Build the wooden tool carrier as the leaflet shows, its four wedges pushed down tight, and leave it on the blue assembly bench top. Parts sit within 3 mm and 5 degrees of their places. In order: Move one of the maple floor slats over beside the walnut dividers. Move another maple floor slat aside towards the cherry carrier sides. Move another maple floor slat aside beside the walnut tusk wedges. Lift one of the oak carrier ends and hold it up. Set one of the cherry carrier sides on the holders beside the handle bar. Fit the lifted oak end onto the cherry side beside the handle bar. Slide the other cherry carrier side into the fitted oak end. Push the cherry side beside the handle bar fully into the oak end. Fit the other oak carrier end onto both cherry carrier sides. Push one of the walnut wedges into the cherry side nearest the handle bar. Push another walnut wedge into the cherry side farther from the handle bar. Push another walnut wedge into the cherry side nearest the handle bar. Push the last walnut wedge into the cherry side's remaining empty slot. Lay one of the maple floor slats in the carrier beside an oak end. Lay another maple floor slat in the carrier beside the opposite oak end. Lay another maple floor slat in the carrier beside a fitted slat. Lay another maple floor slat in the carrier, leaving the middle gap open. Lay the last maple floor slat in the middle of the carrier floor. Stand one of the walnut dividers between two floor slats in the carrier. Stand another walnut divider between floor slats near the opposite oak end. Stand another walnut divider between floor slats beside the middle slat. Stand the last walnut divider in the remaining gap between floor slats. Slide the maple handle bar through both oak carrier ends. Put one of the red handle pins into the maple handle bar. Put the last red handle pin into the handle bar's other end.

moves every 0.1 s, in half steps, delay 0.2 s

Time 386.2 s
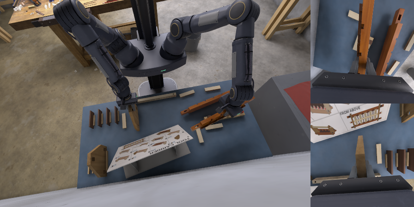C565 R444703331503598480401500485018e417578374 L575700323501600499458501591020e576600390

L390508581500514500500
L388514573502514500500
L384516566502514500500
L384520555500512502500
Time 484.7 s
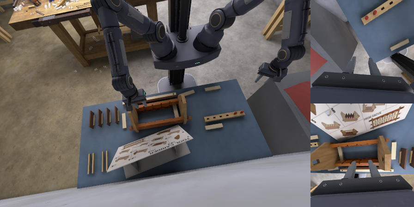C565 R459684327515599495402515486038e444583396 L634694363500600500410500545038e626582419

R365496486504498516500
R378530491503498514500
R410574493503500512500
R452610497
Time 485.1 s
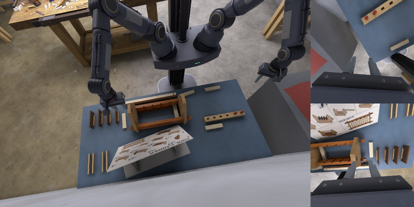C565 R428682324503600499401503485038e439587393 L634694363500600500410500545038e626582419

R484632500
R497638503e473570449
R502632501e476572452
R502618501e481568457
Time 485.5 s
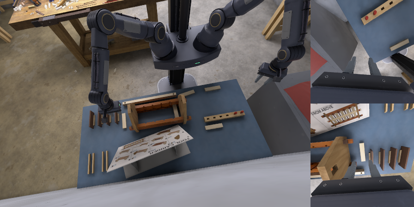C565 R421703323501600500401501486038e435596386 L634694363500600500410500545038e626582419

R502590501e489556466
R500558502e493538479
R500530502
R500510502
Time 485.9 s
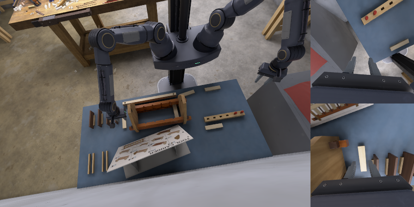C565 R421727323500600500401500486038e431611376 L634694363500600500410500545038e626582419

R500500502
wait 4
R502498501
hold
R502498501
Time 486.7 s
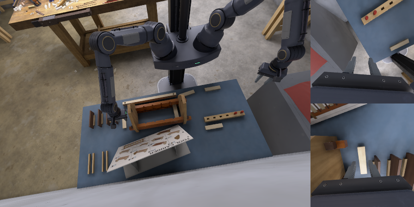C565 R421728323500600500401500486038e430612376 L634694363500600500410500545038e626582419

hold
hold
R500512502
R500526502500498500500
R500538500
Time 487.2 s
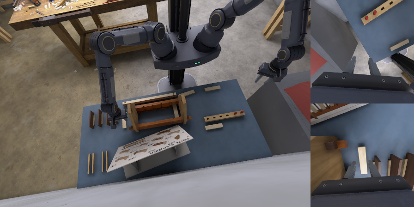C565 R422729323500600500401500486038e431612375 L634694363500600500410500545038e626582419

R498538500
R499532502
R499522502
R500510500
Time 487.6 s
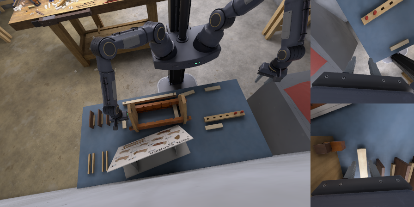C565 R422737323500600500401500485038e430618373 L634694363500600500410500545038e626582419

hold
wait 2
R500498502500500500462
hold
hold
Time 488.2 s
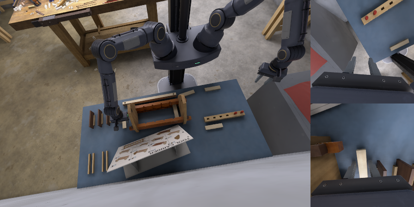C565 R421739323500600500401500485038e430619372 L634694363500600500410500545038e626582419

hold
hold
hold
R500488502
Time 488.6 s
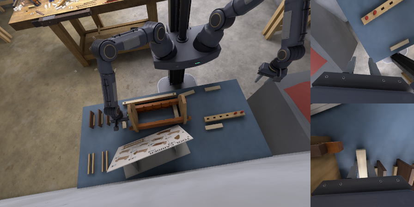C565 R421739323500600500401500485025e430619372 L634694363500600500410500545038e626582419

R500468502
R500438502500500502500
R500412502
R503394505500500502500
R503378505499500504500
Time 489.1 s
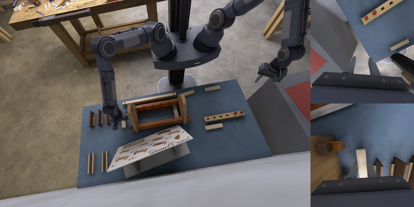C565 R421732323500600500401500485025e430615374 L634694363500600500410500545038e626582419

R506374507499500506500
R506368509500500508500
R513370509500500508500
R521370509498500509500
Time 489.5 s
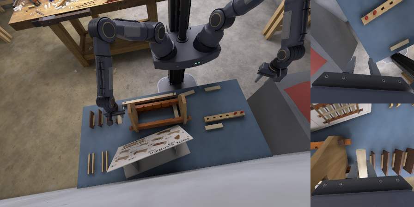C565 R422705324496600499401496485025e437595385 L634694363500600500410500545038e626582419

R538380511499500511500
R559390512497500513500e537450549
R583414512498500517500e536460538
R608448510498500519500
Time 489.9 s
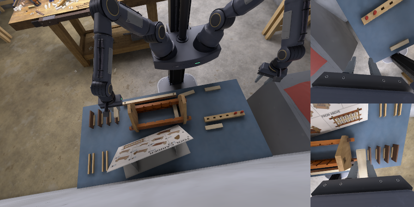C565 R426683325490599498402490485025e443585393 L634694363500600500410500545038e626582419

R609496506497500519500
R599540502497500519500
R570580499498500517500
R537610499499500511500
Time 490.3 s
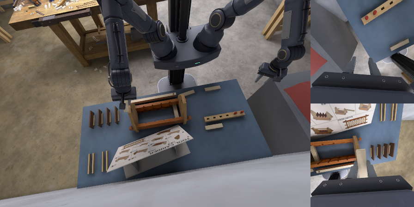C565 R446671327477597496404477485025e451578398 L634694363500600500410500545038e626582419

R512626499
R502632501
R500622502
R500602502
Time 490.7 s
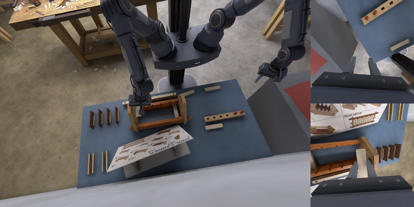C565 R456692326469595496406468486025e455584384 L635694363500600500410500545038e626582419

R499578504e505546453
R499552502e503534468
R500528502e502520481
Re502508491
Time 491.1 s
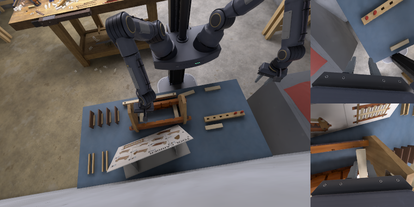C565 R456715326469595496406469485025e457596370 L634694363500600500410500545038e626582419

R500500502
hold
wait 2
R499510502499502502500
R497524503
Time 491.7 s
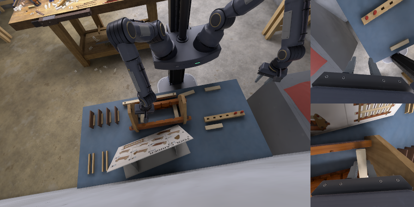C565 R456718326469595495406469485025e457597369 L634694363500600500410500545038e626582419

R492542502
R487552499
R485554499
R485550499
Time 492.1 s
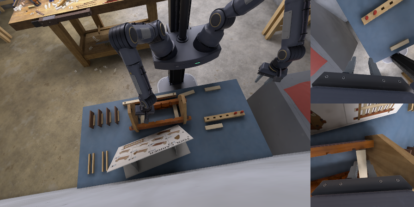C565 R455726326468595495406468486025e459602365 L634694363500600500410500545038e626582419

R492534500
R497520503
R502508501
R505504503
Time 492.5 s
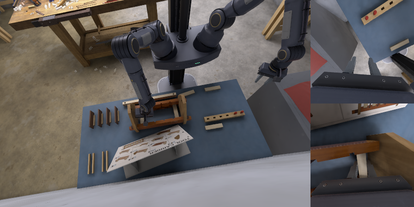C565 R453734326468595495406468487025e459607361 L634694363500600500410500545038e626582419

R502502501
R499504502
hold
R500502502
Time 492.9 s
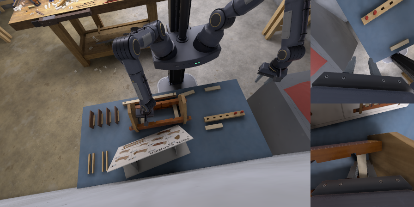C565 R453735326468595495406468486025e460608360 L634694363500600500410500545038e626582419

hold
hold
R500500502500500500513
hold
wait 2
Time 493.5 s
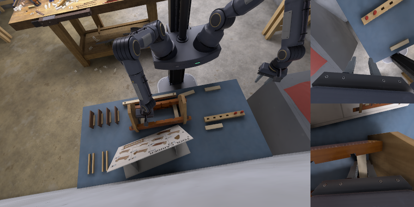C565 R453735326468595495406467486026e460609360 L634694363500600500410500545038e626582419

hold
hold
R502488501
R509468504
R528446512500494498500e497460528
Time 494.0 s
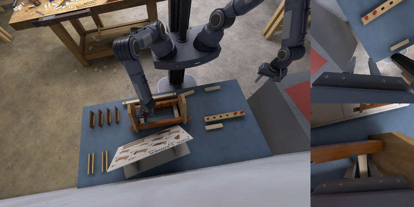C565 R453735326468595495406468486038e460608360 L634694363500600500410500545038e626582419

R550432527499482494500e500442541
R570424542498470492500e506430550
R586426555498462492500e511428555
R594434565498458490500
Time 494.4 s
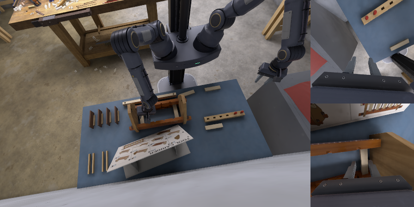C565 R459726328470595493407469481038e460601365 L634694363500600500410500545038e626582420

R600444570500458490500
R605452573501458489500
R607466575502460491500
R607478575502464491500
